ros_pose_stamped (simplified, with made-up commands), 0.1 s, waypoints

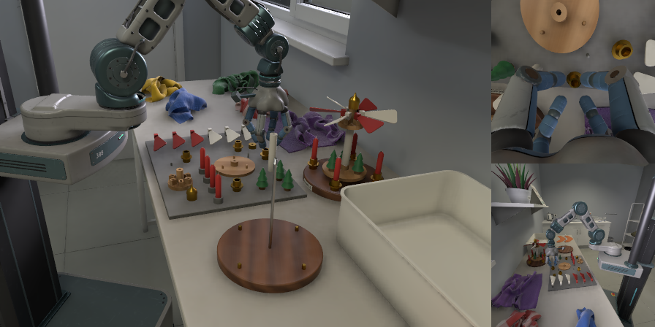R 539 259 75, 0 -1 -100, 19 98 -1, 37, tips 0 -29 158, 28 0 157, 0 28 157, -28 0 157. Base. Camera 683 -854 563, -16 88 -45, 98 19 3
pose: {position: {x: 0.5389, y: 0.2587, z: 0.0746}, orientation: {x: -0.097, y: -0.995, z: 0.003, w: 0.000}}
gripper: {position: 0.0373}
thumb: {thumb_x: 0.0000, thumb_y: -0.0286, thumb_z: 0.1578}
index: {index_x: 0.0278, index_y: 0.0000, index_z: 0.1572}
middle: {middle_x: 0.0000, middle_y: 0.0277, middle_z: 0.1572}
ring: {ring_x: -0.0277, ring_y: 0.0000, ring_z: 0.1572}
base: {forward: 0.0000, left: 0.0000, turn_left: 0.000}

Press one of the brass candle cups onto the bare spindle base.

pose: {position: {x: 0.5395, y: 0.2595, z: 0.0754}, orientation: {x: -0.097, y: -0.995, z: 0.002, w: -0.001}}
gripper: {position: 0.0374}
thumb: {thumb_x: 0.0000, thumb_y: -0.0283, thumb_z: 0.1583}
index: {index_x: 0.0289, index_y: 0.0000, index_z: 0.1573}
middle: {middle_x: 0.0000, middle_y: 0.0282, middle_z: 0.1574}
ring: {ring_x: -0.0282, ring_y: 0.0000, ring_z: 0.1574}
base: {forward: 0.0000, left: 0.0000, turn_left: 0.001}
